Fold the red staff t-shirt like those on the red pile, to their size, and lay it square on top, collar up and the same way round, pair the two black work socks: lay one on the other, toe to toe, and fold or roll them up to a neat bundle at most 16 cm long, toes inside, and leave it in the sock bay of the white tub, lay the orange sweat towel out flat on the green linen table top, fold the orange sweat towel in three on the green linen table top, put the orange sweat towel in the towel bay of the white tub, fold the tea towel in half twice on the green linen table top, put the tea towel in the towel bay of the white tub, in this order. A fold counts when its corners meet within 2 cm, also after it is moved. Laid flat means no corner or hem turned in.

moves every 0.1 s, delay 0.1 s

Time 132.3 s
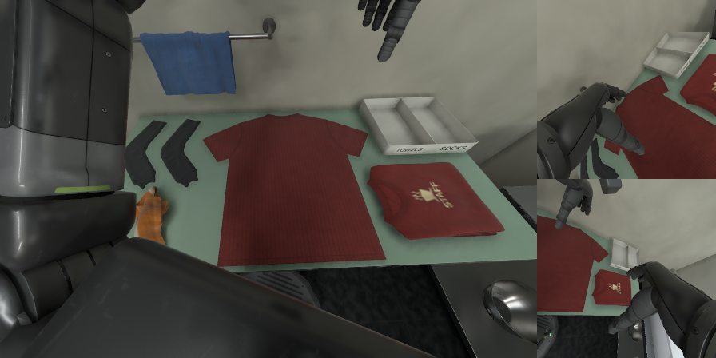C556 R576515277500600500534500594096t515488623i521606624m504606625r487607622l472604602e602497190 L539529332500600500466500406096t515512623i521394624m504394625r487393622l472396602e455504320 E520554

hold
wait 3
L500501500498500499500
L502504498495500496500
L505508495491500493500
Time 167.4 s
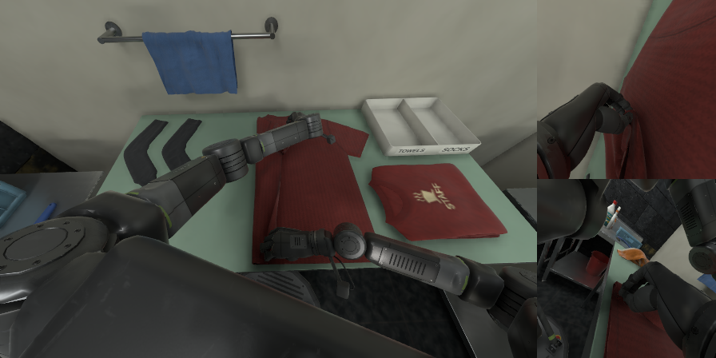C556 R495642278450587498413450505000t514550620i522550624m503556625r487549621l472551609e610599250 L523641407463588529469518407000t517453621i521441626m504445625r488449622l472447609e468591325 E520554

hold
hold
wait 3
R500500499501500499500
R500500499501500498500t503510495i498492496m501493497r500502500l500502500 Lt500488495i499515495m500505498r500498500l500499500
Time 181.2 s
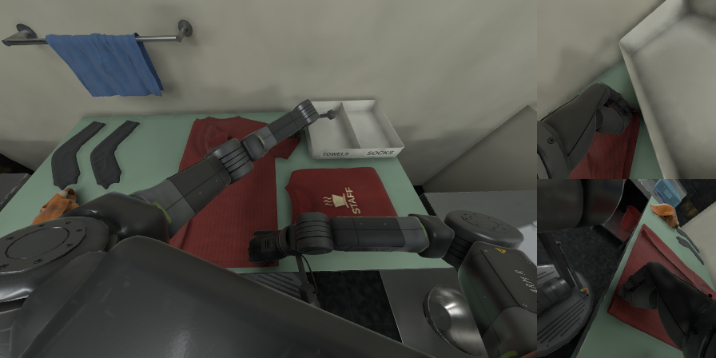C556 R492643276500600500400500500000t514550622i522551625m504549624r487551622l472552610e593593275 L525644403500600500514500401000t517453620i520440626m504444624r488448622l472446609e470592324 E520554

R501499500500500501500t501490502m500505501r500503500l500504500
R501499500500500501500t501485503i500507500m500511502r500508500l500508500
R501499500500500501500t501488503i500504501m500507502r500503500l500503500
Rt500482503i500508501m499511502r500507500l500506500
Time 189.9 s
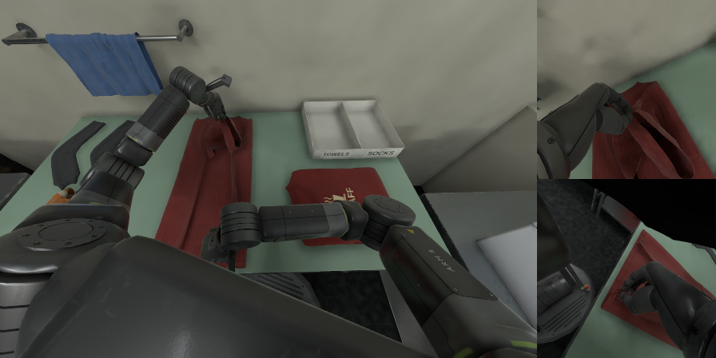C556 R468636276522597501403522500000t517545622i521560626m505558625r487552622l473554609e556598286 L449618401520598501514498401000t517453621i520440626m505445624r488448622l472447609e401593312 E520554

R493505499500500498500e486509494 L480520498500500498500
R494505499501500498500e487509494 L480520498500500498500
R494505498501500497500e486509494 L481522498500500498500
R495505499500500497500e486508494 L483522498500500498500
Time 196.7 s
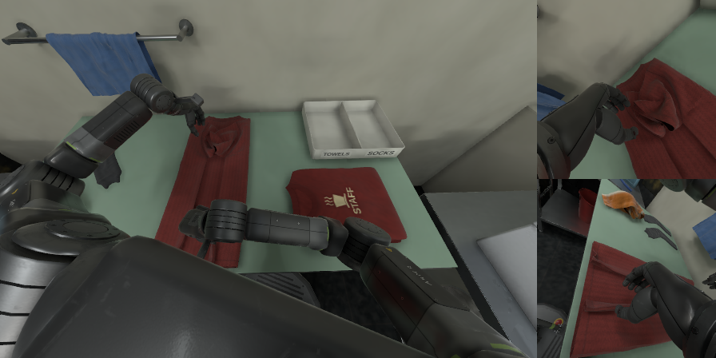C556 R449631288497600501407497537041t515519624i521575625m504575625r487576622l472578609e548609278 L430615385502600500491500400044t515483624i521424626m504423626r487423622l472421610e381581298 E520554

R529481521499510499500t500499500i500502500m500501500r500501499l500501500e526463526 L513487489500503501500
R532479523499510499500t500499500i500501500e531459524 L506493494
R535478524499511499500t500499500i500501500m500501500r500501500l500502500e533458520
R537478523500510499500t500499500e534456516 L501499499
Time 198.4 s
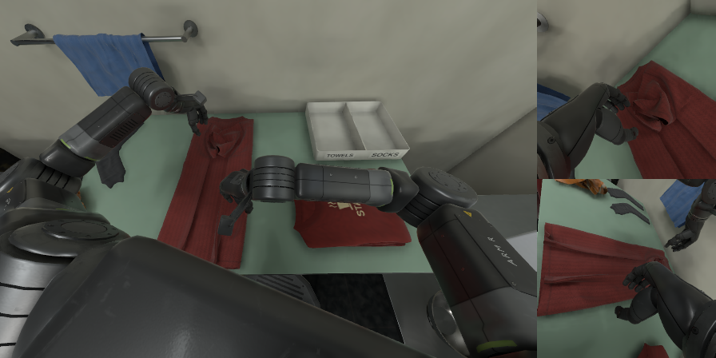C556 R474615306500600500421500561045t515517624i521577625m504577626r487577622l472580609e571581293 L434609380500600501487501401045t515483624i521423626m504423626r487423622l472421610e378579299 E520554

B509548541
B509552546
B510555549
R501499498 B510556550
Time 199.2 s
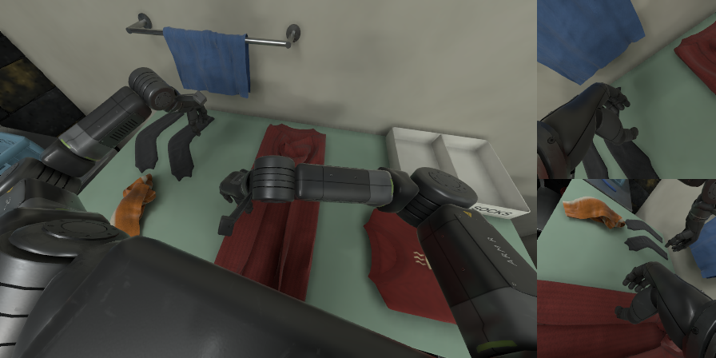C556 R475615306501600500421501561045t515517624i521577625m504577625r487577622l472580609e573581291 L435610379500600500487500401045t515483624i521423626m504423626r487423622l472421610e381579297 E520554

B505527524
B504517515
hold
hold
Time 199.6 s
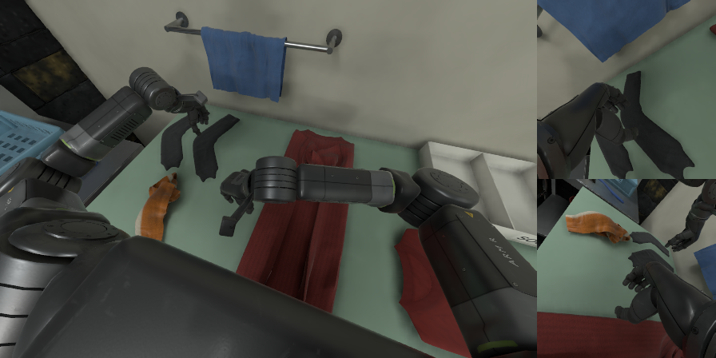C556 R476615305501600500421501561045t515517624i521577625m504577626r487577622l472580609e575581291 L436610379500600500487500401045t515483624i521423626m504423626r487423622l472421610e382579297 E520554

hold
hold
hold
hold
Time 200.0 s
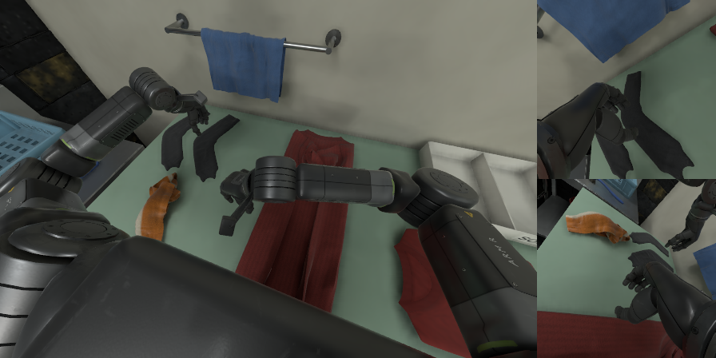C556 R475615306500600500421500561045t515517624i521577625m504577626r487577622l472580609e572581292 L435610380500600501487501401045t515483624i521423626m504423626r487423622l472421610e380579298 E520554

hold
hold
hold
hold
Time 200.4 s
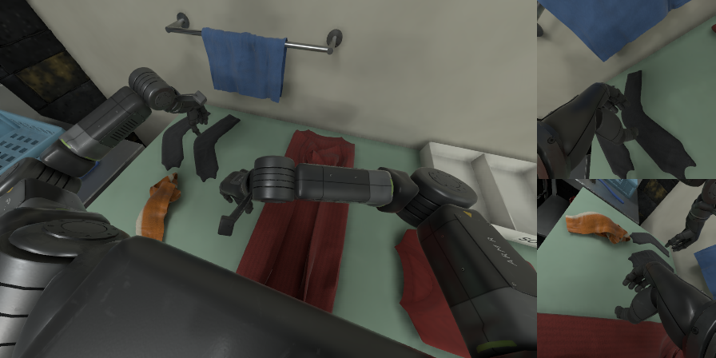C556 R475615306501600500421501561045t515517624i521577625m504577626r487577622l472580609e573581291 L435610379500600500487500401045t515483624i521423626m504423626r487423622l472421610e381579298 E520554

hold
E497501
E480501
E452500
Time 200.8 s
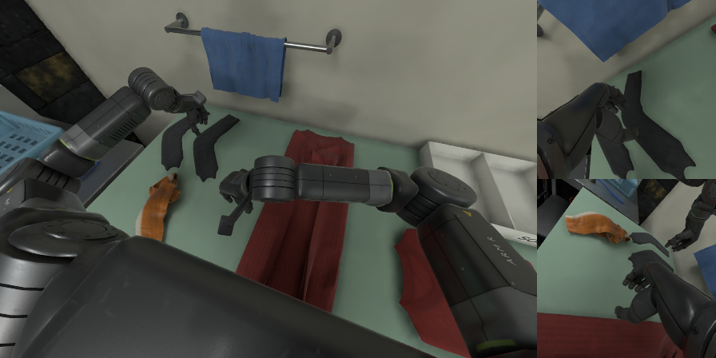C556 R475615306500600500421500561045t515517624i521577625m504577626r487577622l472580609e573581292 L435610379500600500487500401045t515483624i521423626m504423626r487423622l472421610e380579298 E520554

E429500
E424500
E443500
hold
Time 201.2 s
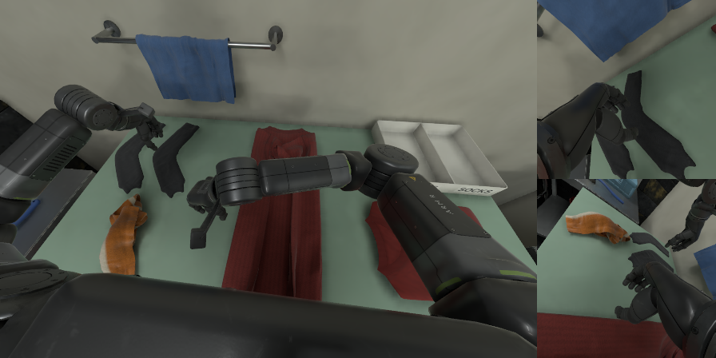C557 R456615298500600500407500538045t515517624i521577625m504577626r487577622l472580609e554581310 L398610357500600500514500401045t515483624i521423626m504423626r487423622l472421610e367579264 E504554

hold
hold
hold
hold
hold
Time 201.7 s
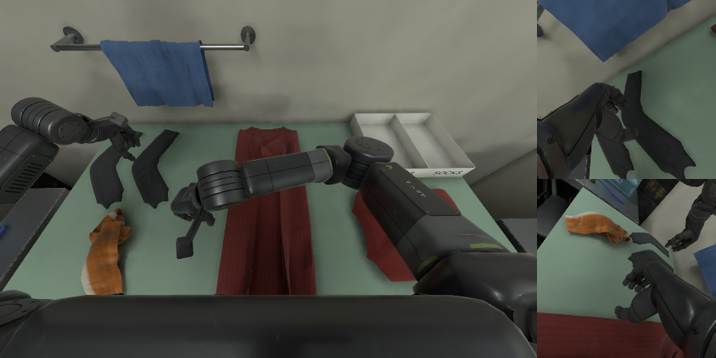C556 R452615294500600500405500531045t515517624i521577625m504577626r487577622l472580609e549581314 L389610350500600500521500402045t515483624i521423626m504423626r487423622l472421610e366579254 E500554

R506499502500501500500t500499500r500501500 L506499500500501500500
R513499506500503500500 L512499501500502500500
R526499514500507500500 L523499503500503500500
R536499520500510500500i500501500m500501500 L532499506500505500500
R544499526500513500500 L539500508500506500500
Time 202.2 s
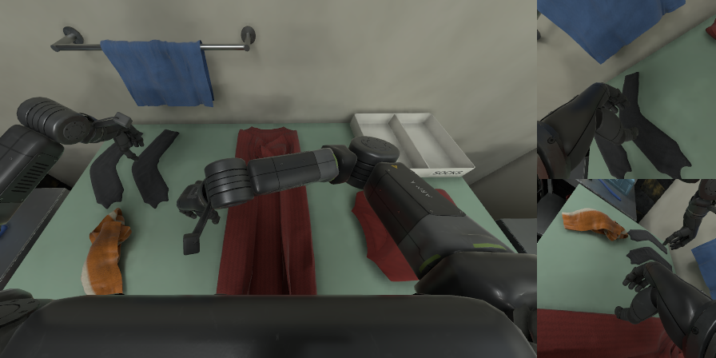C556 R456615297500600500406500534045t515516624i521577625m504577626r487578622l472580609e553581314 L393610350500600500519500402045t515483624i521423626m504423626r487423622l472421610e367581256 E500554

R546499529500514500500 L542501509500507500500i500499500l500499500
R546499531500514500500 L541502510500507500500
R545499532500514500500 L540503511500507500500
R542499533500514500500e541494490 L539503513500507500500
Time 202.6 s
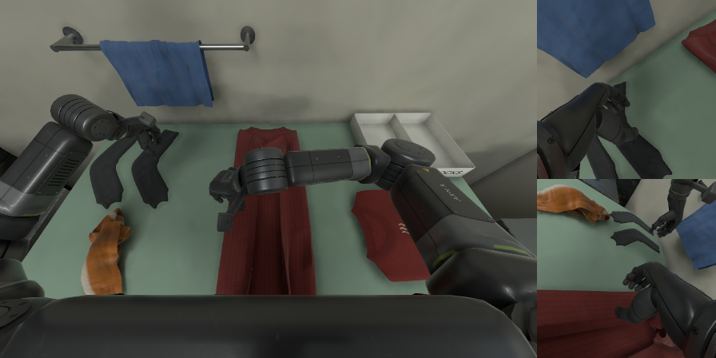C556 R471615306500600500413500548046t515516624i521577625m504578626r487578622l472580609e570582312 L406611353500600500512500401045t515483624i521423626m504423626r487423622l472420610e372588265 E500554

R540499533500514500500 L538504513500507500500t500501500r500499500
R539499535500514500500 L538505514500507500500
R537499535500514500500 L536505515500507500500
R534500535501514500500 L535505516501507500500
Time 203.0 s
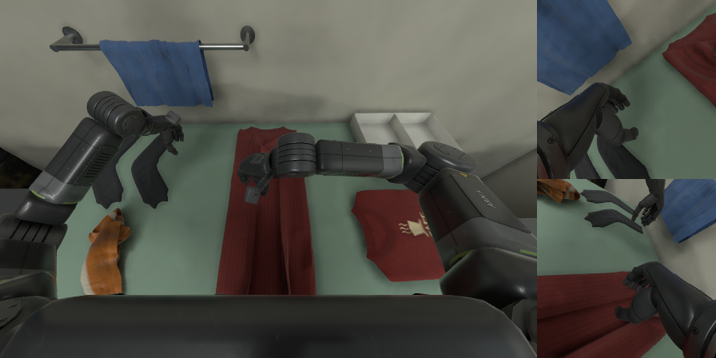C557 R488615321500600500425500566046t515516624i521577625m504578626r487578622l472580609e585579308 L422613359500600500501500400046t515484624i521423626m504423626r487422622l472420610e380593275 E500554

R532499536501514500500 L534506516501507500500
R529499537500514500500 L533507516500507500500
R526499537500514500500t500499500i500501500m500501500r500501500l501501500 L532507517500507500500m500499500
R523499537500513500500e506493498 L530507518500507500500
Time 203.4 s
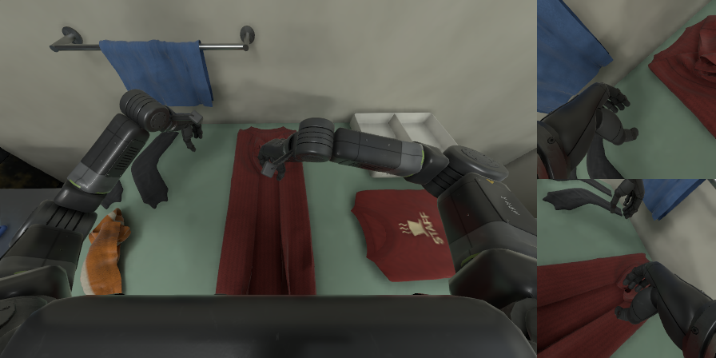C557 R500615335500600500438500579046t515516624i521577625m504578626r487578622l472580609e593578303 L435615366500600500492500400046t515484624i521423626m504423626r487422622l472420610e388596283 E500554

R521500538501511499500l500501500 L529507519501507500500
R519502540501509499500 L528507519501507500500
R518505541501508500500 L527508519501507500500i500499500l500499500
R517507542500507500500 L526508520500506500500
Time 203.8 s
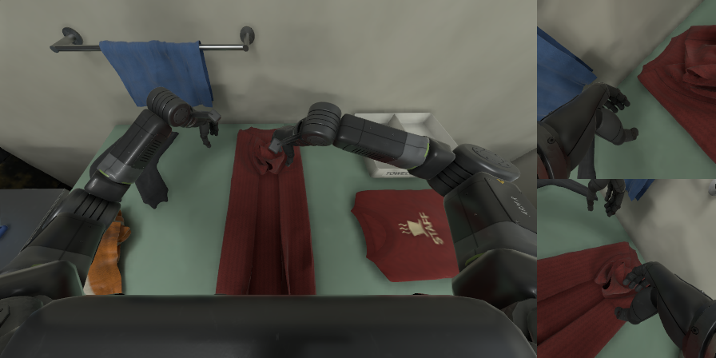C557 R509616350500600500451500587048t515516624i521578625m504579626r487579622l472581609e595577303 L446619373500600500482500402047t515484624i521423626m504422626r487422622l472420610e397597290 E500554

R517510543500507500500 L525508521500504500500t500501500r500499500
R516512544501507500500 L523509522500502500500
R515515545501507500500t500499500i500501500r500501500 L522511523501501500500
R514516545501507500500e484501509 L521513525
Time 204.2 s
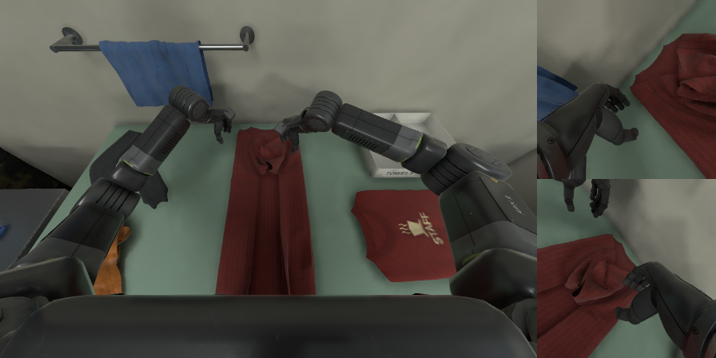C557 R515620367500600499460501591048t515516624i521578625m504579626r487579622l472581609e592577304 L456623382500600499477499403048t515485624i521422626m504422626r487421622l472419610e406597297 E500554

R512518546501507500500 L520513527i500499500m500499500l500499500
R510519548501507500500 L519515530
R508520548501507500500m500501500l500501500 L518515530
R506519547501507500500 L516515529
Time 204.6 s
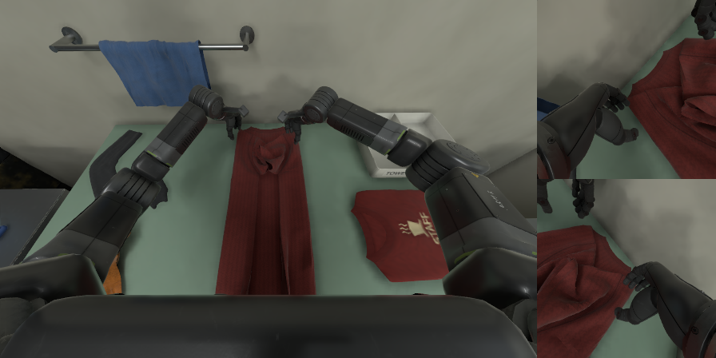C557 R520627385500600500468500595049t514515624i521579625m504579626r487580622l472581609e585578308 L463628392500600499476499403049t515485624i521421626m504421626r487421622l472419610e417595303 E500554

R504517542501506500500 L513513527r500499500
R501512531501505500500 L509510520
R500508520 L506506512
R500503509 L503502504
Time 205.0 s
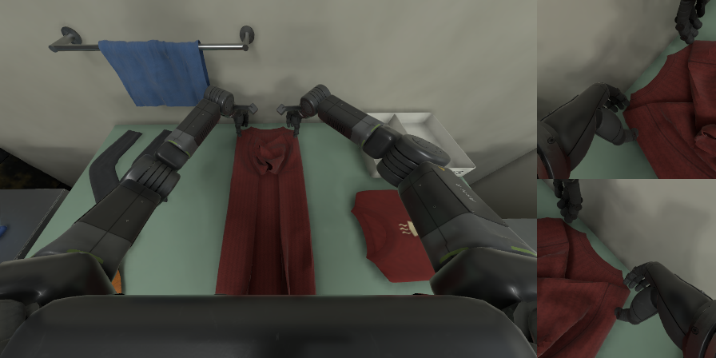C557 R522634402500600499476501597050t515515624i521579625m504579626r487580622l472582609e571579312 L469634403500600499476499403049t515485624i521421626m504421626r487420622l472418610e429591308 E500554

L500499501
hold
hold
hold
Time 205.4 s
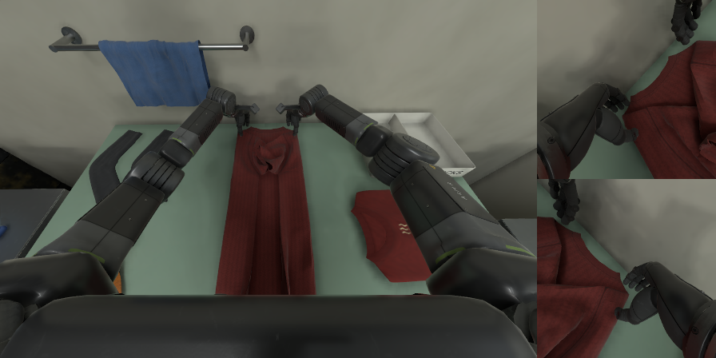C557 R522635404500600500477500597050t515515624i521579625m504579626r487580622l472582609e567579313 L469635404500600500476500403049t515485624i521421626m504421626r487420622l472418610e431590309 E500554

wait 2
R498498498
L499499498
hold
R500499498
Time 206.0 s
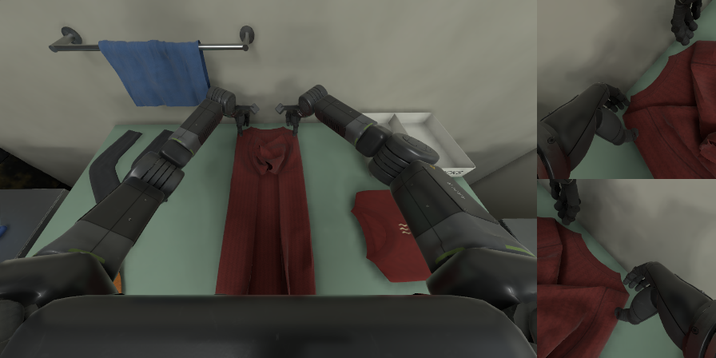C557 R521635404500600500477500597050t515515624i521579625m504579626r487580622l472582609e567579313 L469635404500600500476500403049t515485624i521421626m504421626r487420622l472418610e431590309 E500554

L500498499
hold
R500500499m500499500l500499500 L500500500r500501500
R500503500499500500500 L500503500499500500500
R499508501498500500500t501503500i500499500r500499500 L500508501498500500500t500499500i500501500m500501500l500501500
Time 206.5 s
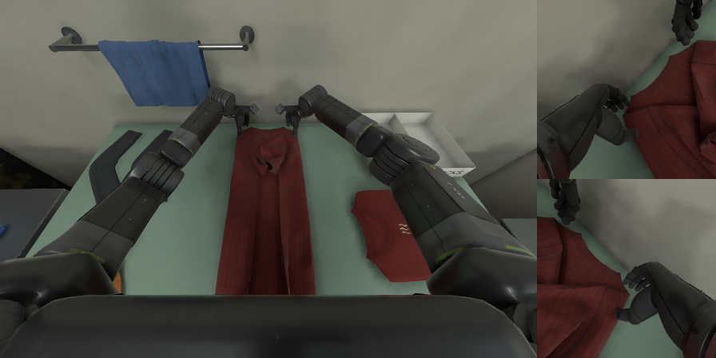C557 R521635404500600500477500597050t515515624i521579625m504579626r487580622l472582609e567579313 L469635404500600500476500403049t515485624i521421626m504421626r487420622l472418610e431590309 E500554

R499512503497500500500t501508500i500496500m500498500 L501511502498500500500r500501500
R499513503t500502500i500499500m500499500r500498500l500499500 L500513502498500500500t501497500i500502500r500501500l500502500
R499510502498500500500t500499500i500499500 L500510502498500500500t500499500m500501500r500501500
R500508500 L500508500
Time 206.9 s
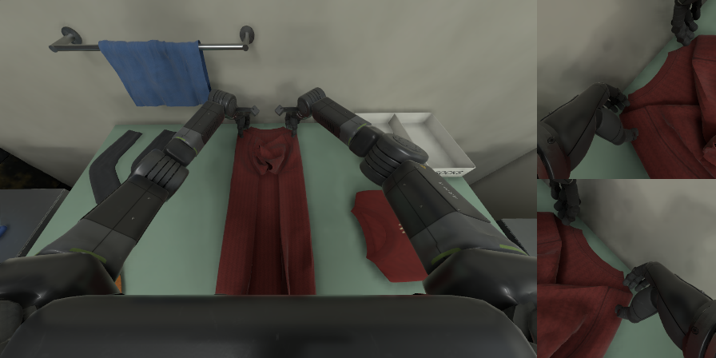C557 R521639405500600497477503597043t515520624i521577625m504578626r487579622l472581609e562580313 L469639405500600497476497403047t515484625i521422626m504422626r487421622l472420610e434589310 E500554

R500507500t500498500 L501507500
R500507499 L500507499500500500500
R500505499 L500505499
R501504499 L499503499
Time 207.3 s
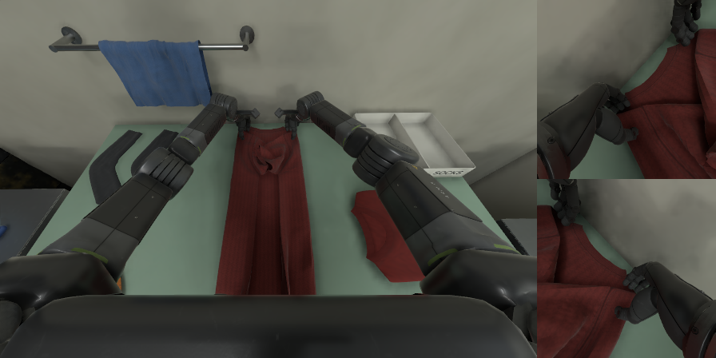C557 R521643406500600496477504597046t515517624i521577625m504578626r487578622l472580609e559580313 L470643406500600496476496403045t515483624i521423626m504422626r487422622l472420610e437588310 E500554

R500502499 L500503498
R500503498i500501500 L500504498
hold
Lt501500500m501500500
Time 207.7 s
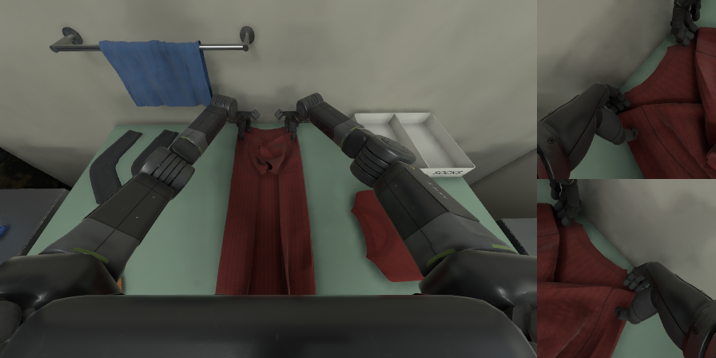C557 R521644407500600496477504597046t515516624i521577625m504577625r487578622l472580609e558581314 L470644406500600497476497403045t515484624i521423626m504423625r487422622l472420610e438588311 E500554

Li501499500
hold
Rt500502500i500498500m500498500r500498500l500498500 Lt501497500i501501500m500502500r500503500l500501500
R501502497t501508499i500497500r500494500l500494500 L499503497t501493500i500504500r500507500l500507500
Rt501517497i500492499m500496499 L499503496t501485498i500508499m500503499
R502502496t502526494i499487498m500493499r500496500l501496500 L499503495t502476494i499514497m500506498r500505500
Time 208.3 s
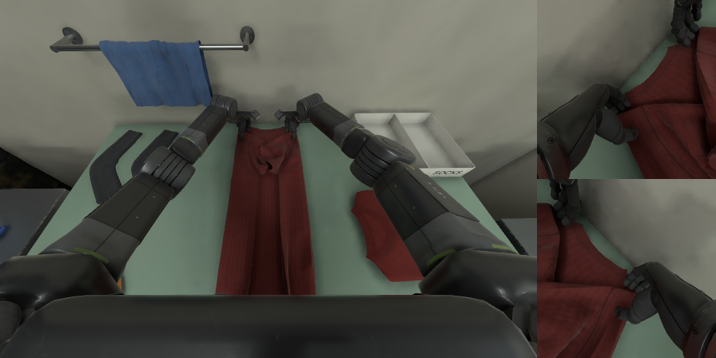C557 R521644406500600496477503597044t515517624i521576625m504576625r487575622l472577609e558581314 L470644407500600497476497403043t515483625i521424625m504424625r487425622l472423610e438588311 E500554

R501502495t502527492i499485497m500491498r500497500l501496500 L499503494t502472491i499517496m500509498r500504500l500504500
R502501495t502519493i499487497m500491498r500495500l500495500 L498502495t502479493i500513497m500508499r500505500l500504500
R501501495t501509497i500491498m500492499r500493500l500493500 L498501495i500508498m500507499r500505500l500505500
R501500495t500500502i500496500r500494500l500494500 L499500495t500496500i500505500m500505500r500505500l501505500
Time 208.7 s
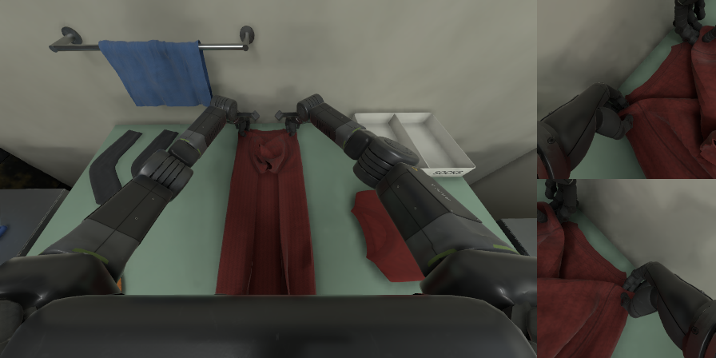C557 R521644405500600496477504597003t517546617i520561622m504568623r487570622l473571609e560582313 L469644405500600496476496403005t517457618i520440622m504433623r487432622l472430610e436589310 E500554

R501500495t499498502i500497500r500495500l500495500 L499500495t499499501r500505500l501505500
R501500495t499498502m500497501r500496500l500496500 L499501495m500503501r500505500l500505500
R502500495i500497500r500496500l500496500 L498501495m500503500r500504500l500504500
L498501495t499499500m500503500r500503500l500503500
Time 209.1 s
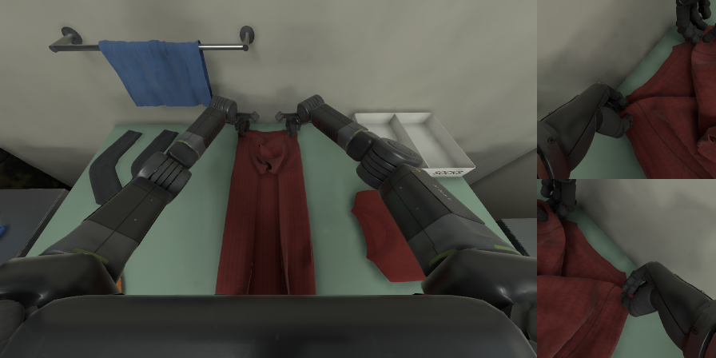C557 R521644404500600496477504597001t517545619i520559623m504563623r487563622l472564609e562582313 L469644404500600496476497403003t517456619i521441624m504436624r487438622l473436610e435591309 E500554

R501500496t500503499i500495499m500497499r500497500l500498500 L498501495t500496500i500506499m500504500r500503500
R501501495t501507498i500493498m500496499l500498500 L498501495t500489496i500510497m500505499l500502500
R501500495t501511496i500492497m500495499r500498500 L498502495t501487494i500512496m500506498r500502500
R502500495t501514494i500490496m500495499l500498500e504498501 L498502495t501485493i499513495m500507497r500502500l500503500
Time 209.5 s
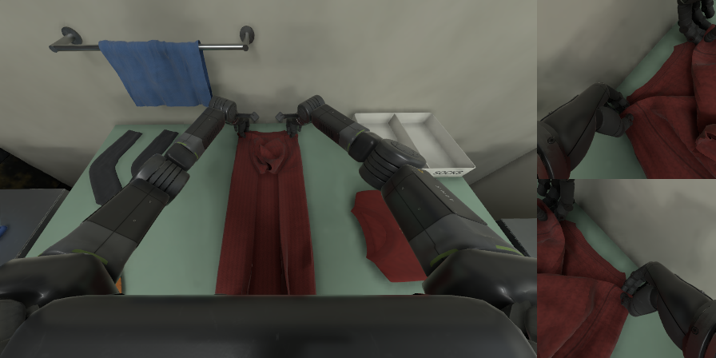C557 R522644403500600496477504597000t516544620i520558624m504561624r487559622l472561609e564583312 L469644403500600496476497403001t517456620i521441624m504438624r487441622l473439610e433592309 E500554

Rt501515493i500488496m500495498r500498500l500498500 L498502495i499514495m500507498
R501500496r500498500 L498502494r500502499
R501501496t501515493i499487496m501495499r500498500l500498500 Lt501485493
R501501496r500498500 Lt501484493i499515495m500507498r500502500l500501500
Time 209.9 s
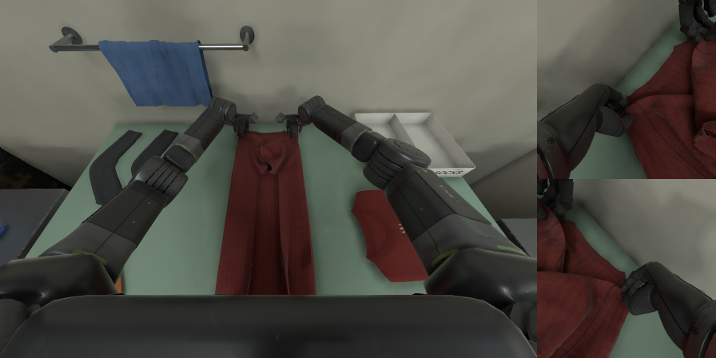C557 R522644402500600496477504597000t517546620i521558624m504558623r487557622l472559609e566582312 L469644402500600497476497403000t517455620i521441625m504440624r487443622l472442610e432593308 E500554

Ri499486495m501494498
Rt501516493m500494498r500498499l500498500 Lt501483492i499516494r500502500l500502500
Li499517494m501508497r500502500
Rt501517492i498485495m500493498r500498500 Lt501482492
L498503497l500501499
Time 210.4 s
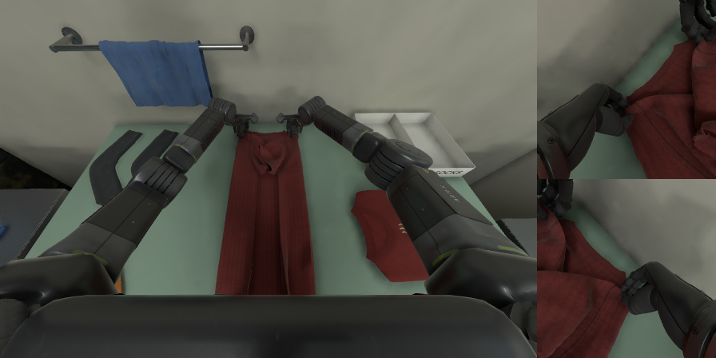C557 R522644402500600496477503597000t517546621i522558625m504558625r487555621l472556609e566582312 L469644402500600497476497403000t517456621i520441625m504442625r487446622l472444610e432593308 E500554

Rt502518491i499484494r500498500l501499500 Lt501481491r500502500
Rm501493497 L498503497i500518493m500508497l500501500
Rt502519491r500498500l500499500
Ri499484494 Ll500501500
Lt501480491m501508497
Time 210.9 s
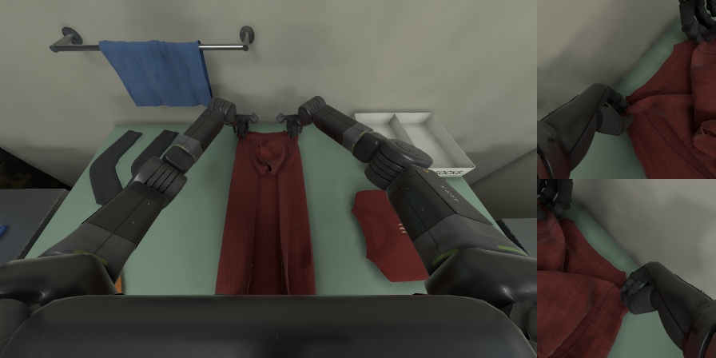C557 R522644402500600496477503597000t517546621i522558625m504557625r487553622l472555609e566582312 L469644402500600497476497403000t517456621i520441626m503442625r487447622l472445609e432593308 E500554

Rm500492497l500499500
R500502498 Lr500501499l500501500
Ri498483493 Lt501480490i500519493m501509496
Rt501520490r500499499
Lr500501500
Rm501492496
Rr500499500
R501501497 L499502496m500510496
R501499496 L499500495
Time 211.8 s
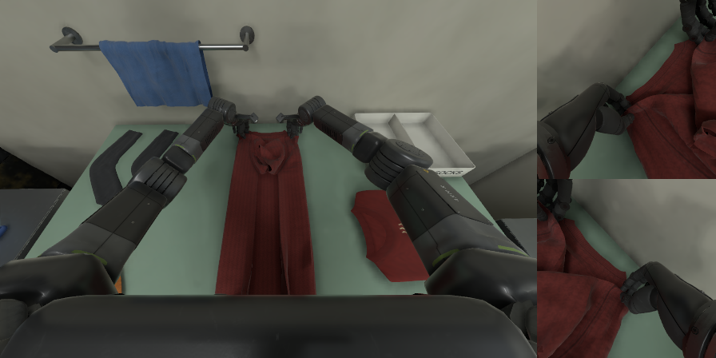C557 R522644402500600496477503597000t517546621i521558625m504556625r487552622l472553609e566582312 L469644402500600497476497403000t519456622i523442626m504442625r487448622l472447609e432593308 E500554

R501495493501500499500 L499496492501500500500
R501489490503500499500 L499490489502500500500i497519492r500502500l500501500
R500483488504500500500 L499485487503500500500t500479489e481506493
R500480487504500501500 L499481487504500501500
